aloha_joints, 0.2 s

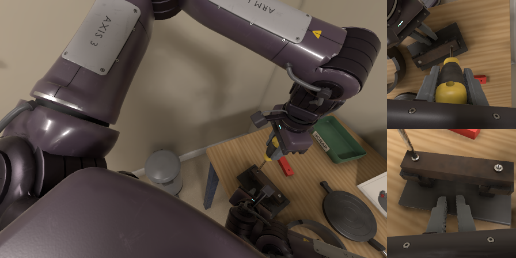R joints 57 25 -116 115 10 -91 -73, 385 -15 884, 73 -6 -69, -8 -100 0, 13. L joints 118 14 -111 102 -71 23 127, 438 17 1079, 0 1 -100, 77 64 1, 33. Torso joints 805. Base. Camera 111 44 1507, 48 35 -80, 60 -80 0
[2.057, 0.243, -1.944, 1.778, -1.236, 0.404, 2.210, 0.30, 1.000, 0.435, -2.033, 2.008, 0.183, -1.592, -1.276, 0.12, 0.805, 0.000, 0.000, 0.000]

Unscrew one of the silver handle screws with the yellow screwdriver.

[2.027, 0.249, -1.921, 1.767, -1.265, 0.387, 2.630, 0.00, 0.980, 0.446, -2.018, 1.999, 0.181, -1.575, -1.291, 0.12, 0.803, 0.000, 0.000, 0.000]
